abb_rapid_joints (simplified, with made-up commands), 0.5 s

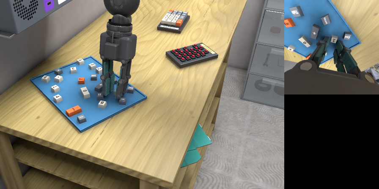R joints 134 31 13 95 -24 -43 -79, 788 -331 35, 3 26 -97, -99 12 0, 24. Torso joints 546. Camera 555 317 539, 19 -77 -61, -97 -25 1
MoveAbsJ [134.1,31.2,12.9,95.1,-23.8,-43.0,-78.7], v10, fine, tool0;
g_MoveTo 24.5;
Set_torso [546.0];

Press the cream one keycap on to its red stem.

MoveAbsJ [134.1,31.3,12.9,95.2,-23.8,-42.9,-78.7], v10, fine, tool0;
g_MoveTo 9.5;
